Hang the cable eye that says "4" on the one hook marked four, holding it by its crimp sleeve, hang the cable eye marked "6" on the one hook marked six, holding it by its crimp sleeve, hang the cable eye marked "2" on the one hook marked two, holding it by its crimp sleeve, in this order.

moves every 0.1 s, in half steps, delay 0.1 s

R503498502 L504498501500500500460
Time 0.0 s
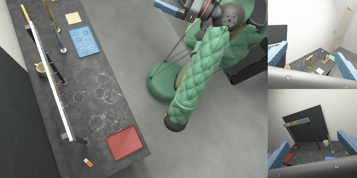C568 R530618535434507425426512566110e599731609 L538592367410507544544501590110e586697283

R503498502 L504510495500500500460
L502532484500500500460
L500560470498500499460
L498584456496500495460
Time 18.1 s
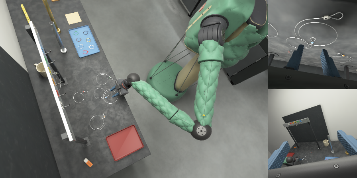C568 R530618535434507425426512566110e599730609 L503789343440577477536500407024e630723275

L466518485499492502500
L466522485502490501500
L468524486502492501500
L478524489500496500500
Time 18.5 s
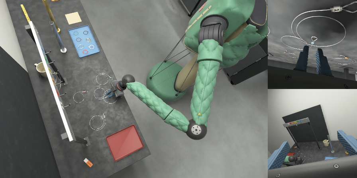C568 R530619535434507425426512566110e599730609 L496794340441576474541500409018e622721276

L489520495
L497514498
L500506500
hold
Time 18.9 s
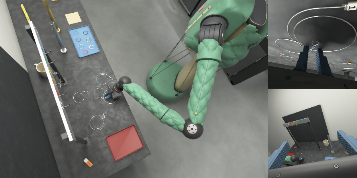C568 R530619535434507425426512566110e599730609 L493798338441576473542500409018e619721276

hold
L502500501
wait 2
L503500500500500500482
hold
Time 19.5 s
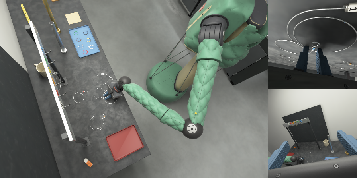C568 R530619535434507425426512566110e599730609 L493798338441576473542500409018e619721276

hold
L503500500
hold
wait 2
L503488500
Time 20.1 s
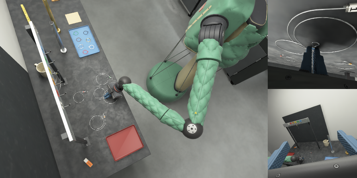C568 R530619535434507425426512566110e599730609 L493798339441576473542500409005e619721276

L503472500
L502448501
L503428502
L503402502
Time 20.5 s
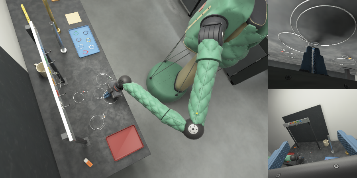C568 R530619535434507425426512566110e599730609 L492790338441576473542500409005e621719275

L502382504
L499374504
L496374505
L492374504
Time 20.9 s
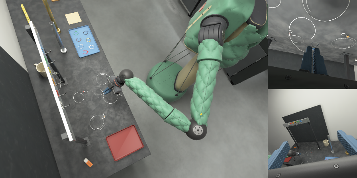C568 R530618535434507425426512566110e599730609 L492766339441576473542500409005e623719275

L490372507502496501500
L487378511511484505500
L485384511523470512500
L485400511536454519500
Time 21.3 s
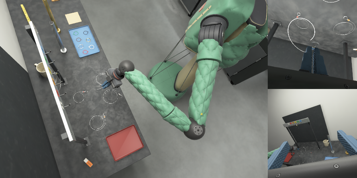C568 R530619535434507425426512566110e599730609 L490744340442576473548506413005e620717275

L486418509543442522500e455478504
L487432508545440523500
L486432509548438523500
L485434511548438523500
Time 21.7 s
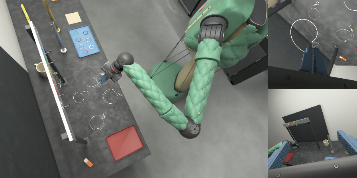C568 R530619535434507425426512566110e599730609 L486727342441576473576541450005e611715277

L485432511548436523500
L485432511547438524500
L482434511547438524500
L482436511547438524500
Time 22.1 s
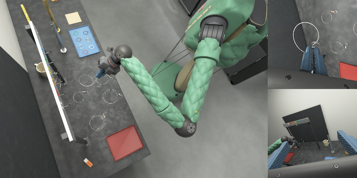C568 R530619535434507425426512566110e599730609 L482714345441576473578562504005e603710278

L479434512548438523500e459422502
L479436512548438523500e466414500
L477432511549438524500e470406500
L477436511549438524500e469400505
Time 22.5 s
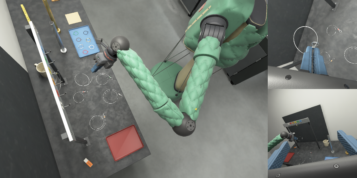C568 R530619535434507425426512566110e599730609 L477703346442576473559563551005e598700278

L476436512549436524500
L476438512548438523500
L475436511545438523500
L471438509546438522500
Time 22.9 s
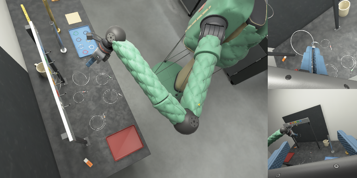C568 R530619535434507425426512566110e599730609 L471689349442577473511541591005e592679280

L470438510548438523500e475396521
L464432508548438523500
L460422508543442522500
L445412507529460514500
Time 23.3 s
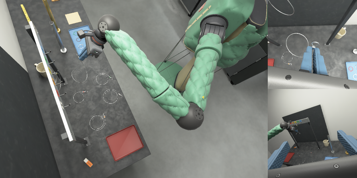C568 R530619535434507425426512566110e599730609 L463676350442577473467508594005e588660284

L435406504516478509500
L437418498
L445434494
L457454488500500500500
